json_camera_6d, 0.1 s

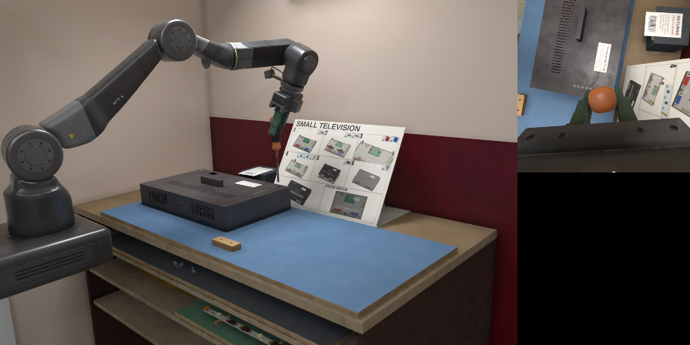R 52 -129 1503, -31 86 41, 51 -22 83, 32. Base. Camera 482, -4 -97 -23
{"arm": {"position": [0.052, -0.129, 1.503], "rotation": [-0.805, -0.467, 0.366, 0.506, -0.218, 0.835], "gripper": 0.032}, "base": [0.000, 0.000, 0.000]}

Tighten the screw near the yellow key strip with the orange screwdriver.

{"arm": {"position": [0.052, -0.127, 1.503], "rotation": [-0.803, -0.475, 0.361, 0.505, -0.220, 0.834], "gripper": 0.000}, "base": [0.000, 0.000, 0.000]}
